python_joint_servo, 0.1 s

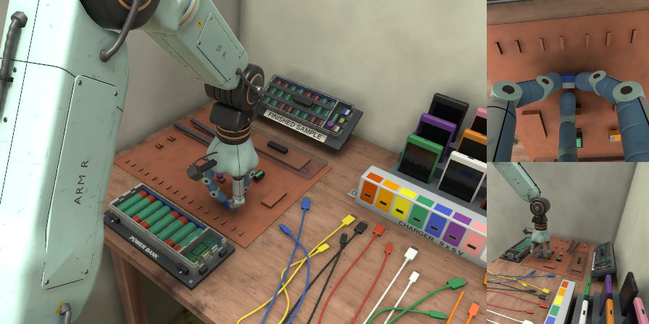R joints 32 19 109 9 42 -47, 372 -240 18, 0 0 -100, 99 15 0, 15, tips 0 -15 146, 14 9 147, -13 7 146. Torso joints 150. Camera -254 -161 608, 78 -12 -62, -13 -99 4
arm.servo_j([0.557, 0.339, 1.900, 0.158, 0.739, -0.812])
arm.gripper.move(0.015)
arm.move_thumb(0.000, -0.015, 0.146)
arm.move_index(0.014, 0.009, 0.147)
arm.move_middle(-0.013, 0.007, 0.146)
torso.move(0.150)

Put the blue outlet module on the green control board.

arm.servo_j([0.563, 0.297, 1.896, 0.152, 0.785, -0.774])
arm.gripper.move(0.014)
arm.move_thumb(0.000, -0.014, 0.146)
arm.move_index(0.013, 0.007, 0.146)
